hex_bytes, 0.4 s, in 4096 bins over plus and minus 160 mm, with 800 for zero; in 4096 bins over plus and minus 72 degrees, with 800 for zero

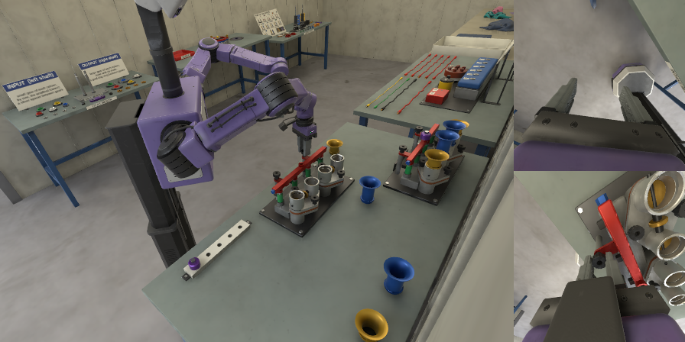R 128 638 990, 0 100 0, 49 0 -87, 25. L 60 612 1322, 0 100 0, -12 0 -99, 78. Base. Camera 781, -6 59 81, 100 10 0

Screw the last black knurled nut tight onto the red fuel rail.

7FE7FF8037FF802DA3FFF8008008008008008002AF800800800
